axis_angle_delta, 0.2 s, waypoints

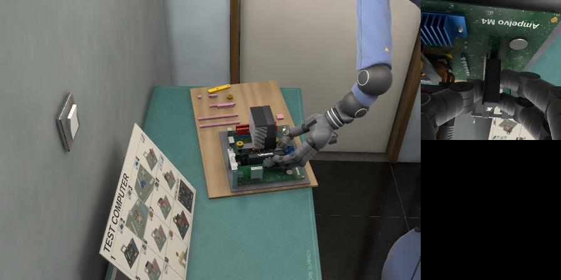R 747 98 878, 75 16 -64, -23 97 -2, 11, tips 0 -17 176, 15 17 178, -15 16 177. Base. Camera 830 1218 1939, 8 -74 -67, -100 -9 -3

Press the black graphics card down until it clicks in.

position: 0.0 0.1 0.2; rotation: -0.45 -0.87 0.20 0.1; gripper: 1.4; thumb: 0.0 -0.2 0.0; index: 0.0 0.2 0.0; middle: 0.0 0.2 0.0
base: 0.0 0.0 0.0
